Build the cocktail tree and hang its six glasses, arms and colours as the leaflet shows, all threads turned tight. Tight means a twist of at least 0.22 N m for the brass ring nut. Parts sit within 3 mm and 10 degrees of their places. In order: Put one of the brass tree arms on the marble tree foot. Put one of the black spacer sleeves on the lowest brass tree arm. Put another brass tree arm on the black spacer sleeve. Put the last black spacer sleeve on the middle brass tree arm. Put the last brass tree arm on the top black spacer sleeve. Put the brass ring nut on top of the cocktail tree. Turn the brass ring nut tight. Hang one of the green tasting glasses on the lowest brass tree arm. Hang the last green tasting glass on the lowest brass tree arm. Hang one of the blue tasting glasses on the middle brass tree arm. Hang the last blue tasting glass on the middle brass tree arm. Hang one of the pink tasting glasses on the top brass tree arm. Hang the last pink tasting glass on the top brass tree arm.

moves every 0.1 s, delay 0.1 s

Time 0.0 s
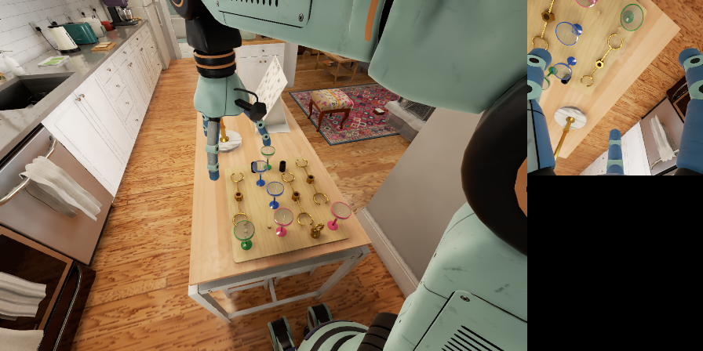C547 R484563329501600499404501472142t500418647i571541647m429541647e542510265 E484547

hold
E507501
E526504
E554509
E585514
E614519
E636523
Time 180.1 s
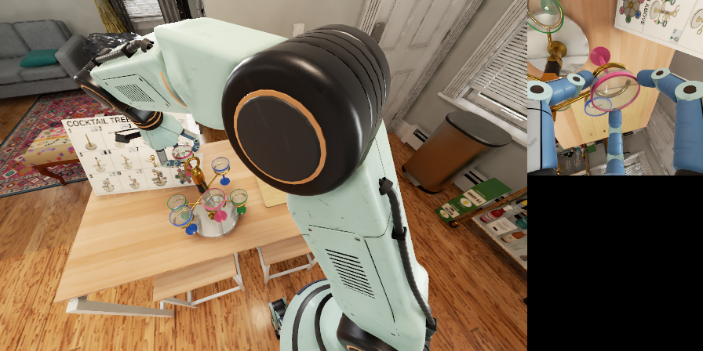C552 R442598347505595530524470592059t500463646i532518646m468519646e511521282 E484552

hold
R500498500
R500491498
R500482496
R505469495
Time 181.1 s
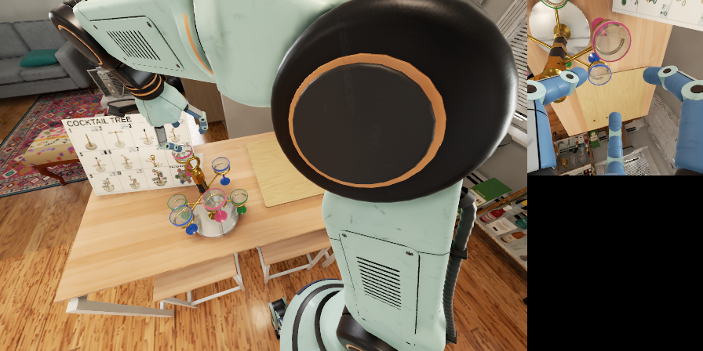C552 R456577346505595530528470591071t500457646i538522646m463522646e526512274 E484552

R556494493500500499500
R556499489500498498500
R553502488500497498500
R550503488500497498500
R538503491
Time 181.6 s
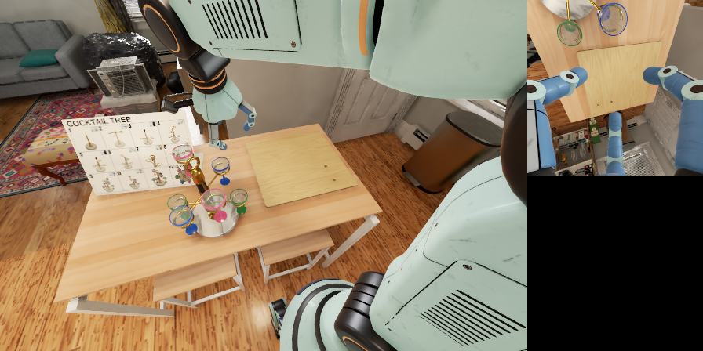C552 R486575341504595531526469592071t500457646i538522646m463522646e547506260 E484552

R524502494499499499500
R511501497499499499500
hold
R500500501
hold
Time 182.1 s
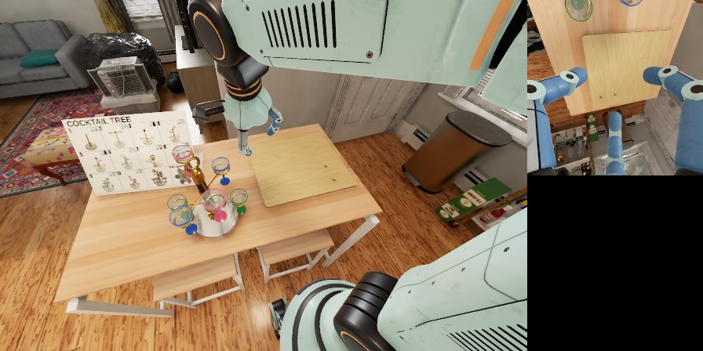C552 R495575339505595530523469592071t500457646i538522646m463522646e551505256 E484552

R500500500
hold
hold
hold
hold
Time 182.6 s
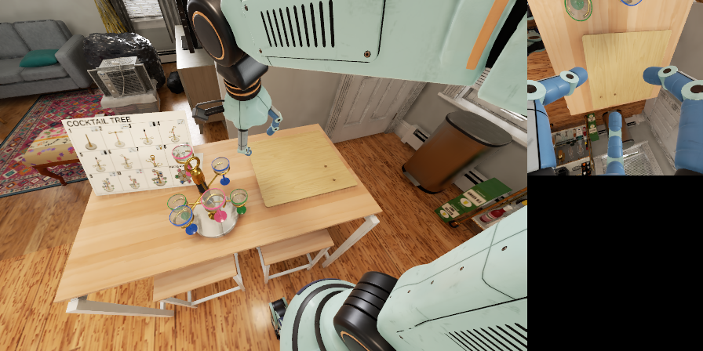C552 R495575339505595530523469592071t500457646i538522646m463522646e551505256 E484552

hold
hold
hold
hold
hold
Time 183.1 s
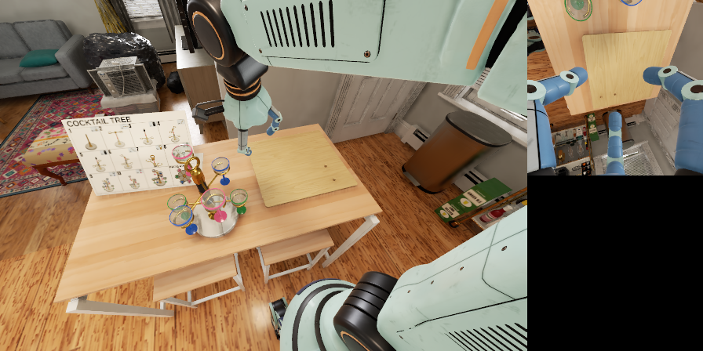C552 R495575339505595530523469592071t500457646i538522646m463522646e551505256 E484552

done
